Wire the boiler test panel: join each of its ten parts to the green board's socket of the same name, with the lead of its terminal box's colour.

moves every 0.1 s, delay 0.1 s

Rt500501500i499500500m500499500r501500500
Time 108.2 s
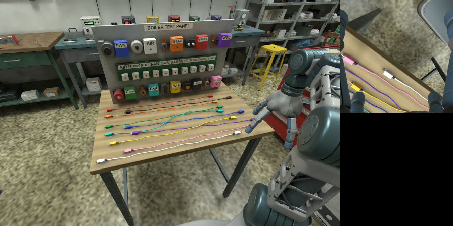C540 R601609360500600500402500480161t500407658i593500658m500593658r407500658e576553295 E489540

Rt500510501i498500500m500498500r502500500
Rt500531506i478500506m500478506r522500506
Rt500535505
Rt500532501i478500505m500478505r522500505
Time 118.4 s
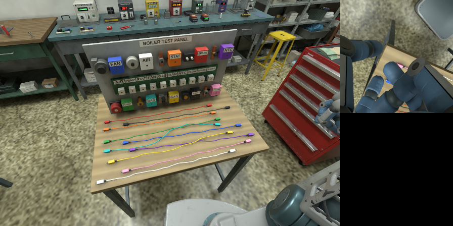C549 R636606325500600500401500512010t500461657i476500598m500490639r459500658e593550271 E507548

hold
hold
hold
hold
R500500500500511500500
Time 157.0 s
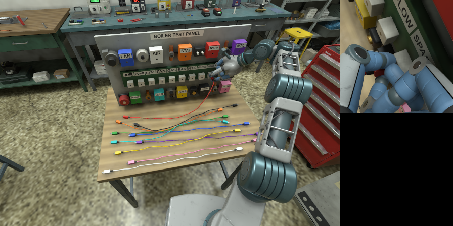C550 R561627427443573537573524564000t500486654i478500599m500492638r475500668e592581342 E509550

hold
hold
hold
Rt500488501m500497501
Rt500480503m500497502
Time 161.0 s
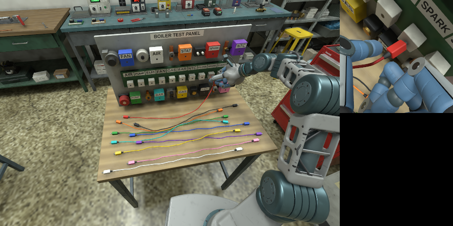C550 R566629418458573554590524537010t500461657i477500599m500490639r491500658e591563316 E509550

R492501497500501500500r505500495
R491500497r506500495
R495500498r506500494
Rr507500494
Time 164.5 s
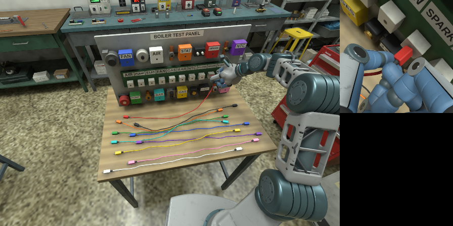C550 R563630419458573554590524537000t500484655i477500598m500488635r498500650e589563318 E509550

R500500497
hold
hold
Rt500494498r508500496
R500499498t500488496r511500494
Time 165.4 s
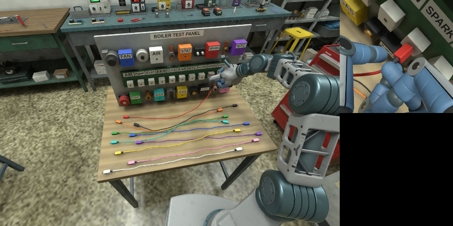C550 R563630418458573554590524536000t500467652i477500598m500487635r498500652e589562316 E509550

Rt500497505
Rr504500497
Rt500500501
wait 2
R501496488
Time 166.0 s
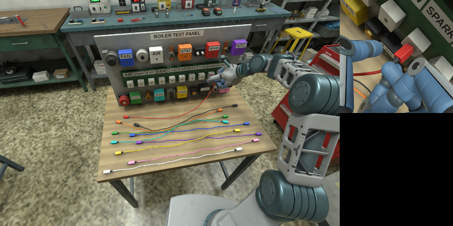C550 R563630418458573554590524536007t500461657i477500598m500487636r498500652e589562316 E509550

R502492475
R493492463
R480497458500499500500
R465504464499497500500e491489470
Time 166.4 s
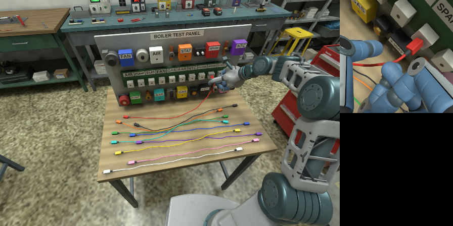C550 R562628409458573555590524536007t500461657i477500598m500487636r498500652e589558308 E509550

R456508472499495500500
R451512480499492500500
R448513485499489500500
R447514489499488500500
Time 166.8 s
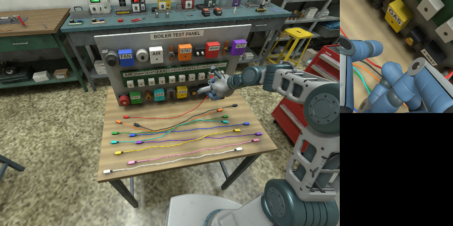C550 R545631396455573551587524543007t500461657i477500598m500487636r498500652e584555299 E509550

R448514491499488500500
R447514492499488500500
R447514494499488500500
R447514495499488500500
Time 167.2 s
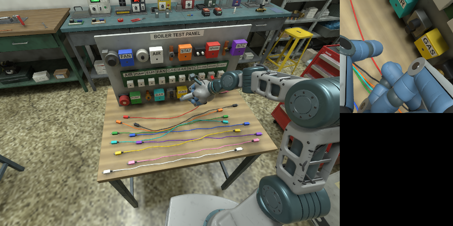C550 R523637392447574542579525557007t500461657i477500598m500487636r498500652e577556305 E509550

R447514496500488500500
R447514497500488499500
R447515498500488499500e474515523
R447515499499488500500
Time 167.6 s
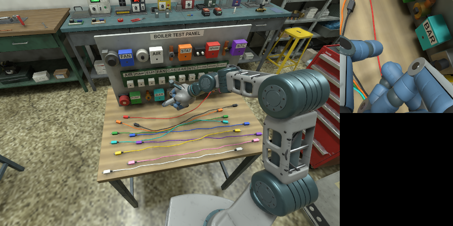C550 R500643390441575531568525569007t500461657i477500598m500487636r498500652e567559315 E509550

R447515499499488500500
R447515500500489500500
R447517501500489500500
R448517502500488500500
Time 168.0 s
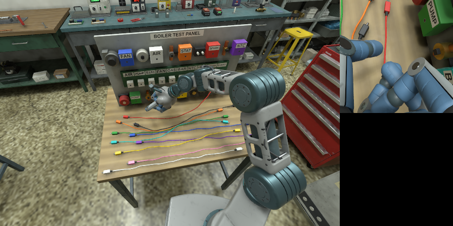C550 R477649389437575519555525580007t500461657i477500598m500487636r498500652e554566326 E509550

R448518504500489500500
R450521507500493500500
R453523509
R462521511
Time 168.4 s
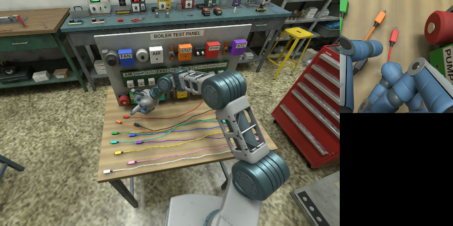C550 R455657390436576509542525587007t500461657i477500598m500487636r498500652e538576337 E509550

R473517511
R488510508
R497503503
hold
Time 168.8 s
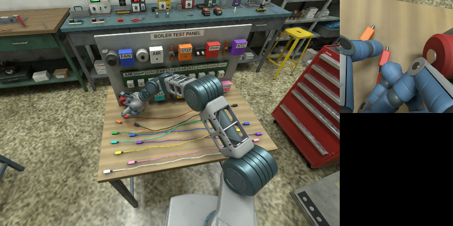C550 R443665394435576509542526587007t500461657i477500598m500487636r498500652e528584342 E509550

hold
R500500500
R500504500500499500500
R500511500500498500500
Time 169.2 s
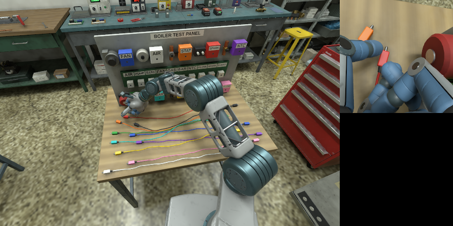C550 R443665395435576510542525587007t500461657i477500598m500487636r498500652e528584342 E509550

R500517500500498500500e499513505
R500518500
R501514500
R500507500
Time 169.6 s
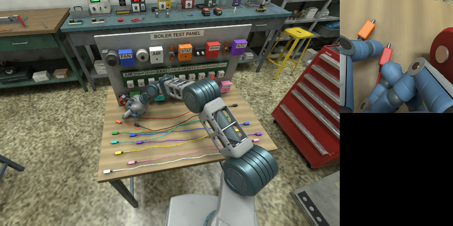C550 R443671394435576508540525588007t500461657i477500598m500487636r498500652e528588344 E509550

hold
R500501500r504500497
hold
Rt500511500
Rt500512504
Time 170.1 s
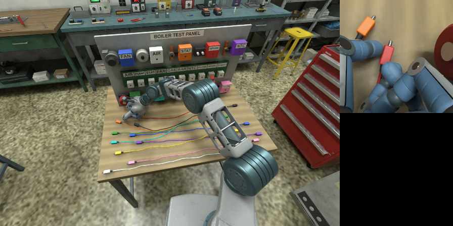C550 R443672395435576508540525588007t500461657i477500598m500487635r498500651e527589344 E509550

Rt500521497
Rt500528489
Rt500528486
Rt500526487r506500496
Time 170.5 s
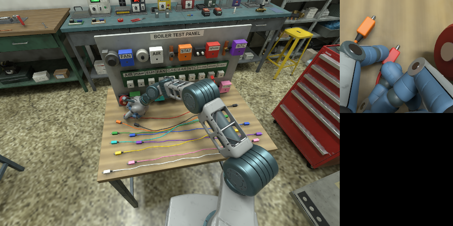C550 R443672395435576508540525588000t500473659i477500598m500487635r498500651e527589344 E509550

Rr510500494
Rr514500491
Rr515500489
Rr516500488
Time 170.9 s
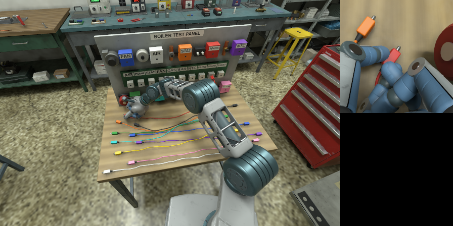C550 R443672395435576508540525588000t500473659i477500598m500487635r498500651e527589344 E509550

Rr516500487
hold
Rr503500498
Rr505500497
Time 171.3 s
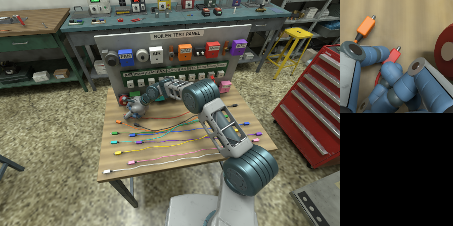C550 R443672395435576508540525588000t500474659i477500598m500486635r499500650e527589344 E509550

R503495498r509500495
R509484494r512500493
R518470493r514500491
R528461494500501500500r516500489
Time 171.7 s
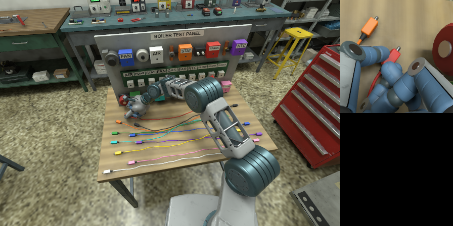C550 R446668393435576508540525588000t500474659i477500598m500486635r498500651e529586343 E509550

R536459497500504500500r516500487
R541460498500509500500
R544463500499512500500
R545466502499513500500r502500498
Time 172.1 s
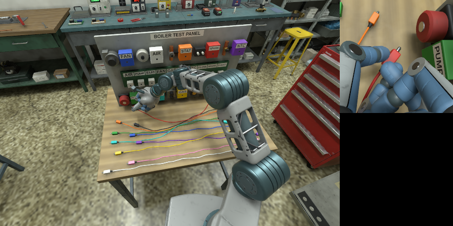C550 R461651392436575515548525584000t500474659i477500598m500486634r500500650e541573335 E509550

R546468503499513499500
R547469504499513499500r505500497e531481473
R548470504499513500500r508500495e530484475
R549471506500513500500r512500493e529485474
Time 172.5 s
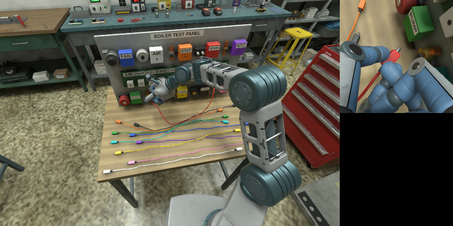C550 R481637394440576526564526573000t500474659i477500598m500486635r498500651e555563324 E509550

R548471505500513499500r514500490
R548472506499513499500r515500489
R548472507499514499500r516500487
R549473507499514500500
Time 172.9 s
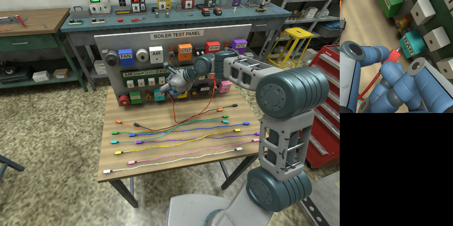C550 R502625397446576537577526559000t500474659i477500598m500486635r499500650e566557313 E509550

R549472507499513500500
R549473509499513500500
R548473510500513499500
R548473510500514499500
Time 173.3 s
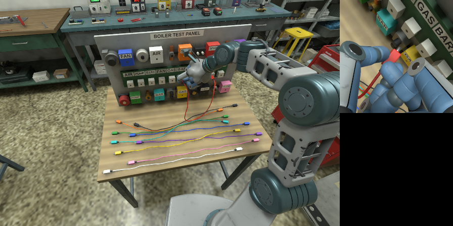C550 R523614400454576546587526542000t500474659i477500598m500486634r500500650e574553305 E509550

R548473511500514500500
R548474513499514500500
R547475517499512500500
R545476521500508500500
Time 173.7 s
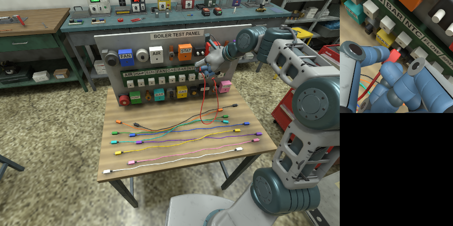C550 R543603405465577553593526524000t500474659i477500598m500486634r500500650e578552301 E509550

R540481524500505499500
R531488524
R519495519
R508498509
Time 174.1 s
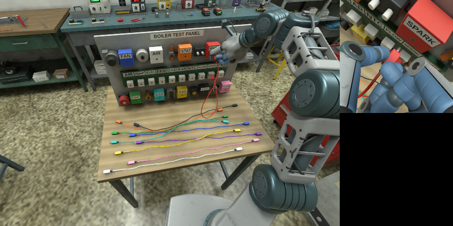C550 R559596415469577555595526518000t500474659i477500598m500486634r500500650e582555309 E509550

R502499502
hold
hold
hold
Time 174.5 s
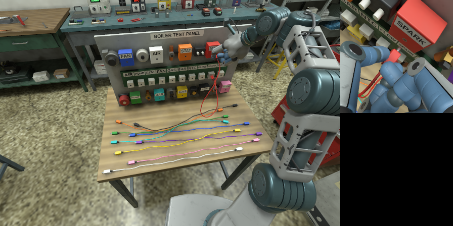C550 R560595416469577555595526518000t500474659i477500598m500486634r500500650e583556312 E509550

hold
hold
hold
hold
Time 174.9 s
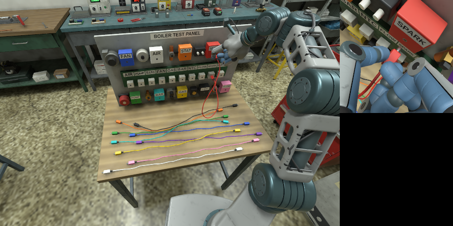C550 R560595416469577555595526518000t500474659i477500598m500486634r500500650e583556312 E509550

hold
hold
hold
hold
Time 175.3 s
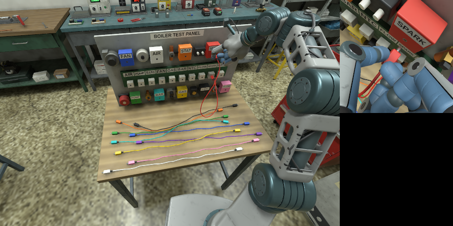C550 R560595416469577555595526518000t500474659i477500598m500486634r500500650e583556312 E509550

hold
hold
hold
R499499505499499501500
